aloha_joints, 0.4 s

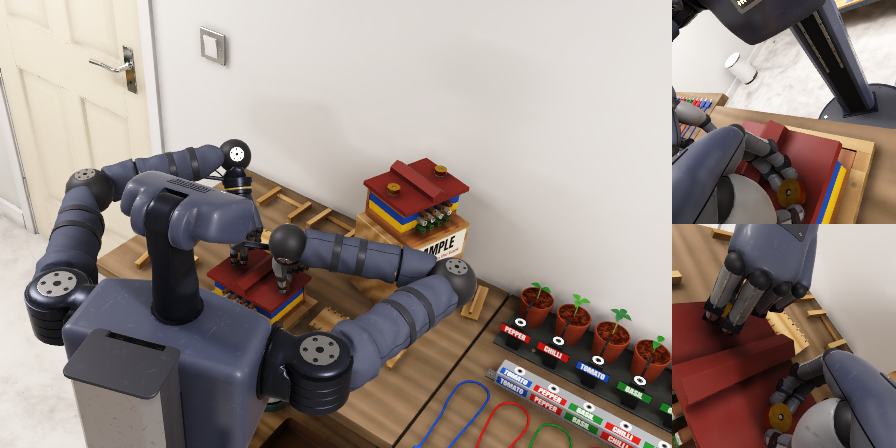R joints 90 35 -84 133 57 -91 85, 428 -52 107, 0 1 -100, 98 20 0, 20, tips 14 29 124, 24 65 125, 6 64 125, -10 43 56, -22 42 51. L joints 91 26 -86 79 127 -97 -92, 478 75 108, 0 -1 -100, 86 51 -1, 20, tips 15 -30 124, 23 -65 125, 6 -63 125, -10 -43 56, -22 -42 51. Torso joints 625. Base. Camera -672 -394 1153, 78 17 -61, 26 -96 7
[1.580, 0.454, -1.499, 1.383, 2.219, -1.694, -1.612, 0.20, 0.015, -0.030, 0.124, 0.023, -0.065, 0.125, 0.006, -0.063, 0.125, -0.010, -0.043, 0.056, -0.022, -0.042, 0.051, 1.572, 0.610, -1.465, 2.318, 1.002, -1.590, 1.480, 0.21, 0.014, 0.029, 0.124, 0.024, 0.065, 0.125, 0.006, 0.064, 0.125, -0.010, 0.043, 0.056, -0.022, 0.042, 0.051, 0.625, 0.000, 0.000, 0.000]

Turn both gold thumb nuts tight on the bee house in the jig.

[1.590, 0.409, -1.514, 1.343, 2.215, -1.775, -1.729, 0.26, 0.015, -0.026, 0.124, 0.024, -0.068, 0.125, 0.006, -0.066, 0.125, -0.010, -0.042, 0.056, -0.021, -0.042, 0.051, 1.587, 0.531, -1.481, 2.295, 1.004, -1.724, 1.657, 0.27, 0.014, 0.026, 0.124, 0.024, 0.068, 0.125, 0.006, 0.068, 0.125, -0.010, 0.043, 0.056, -0.021, 0.041, 0.051, 0.625, 0.000, 0.000, 0.000]
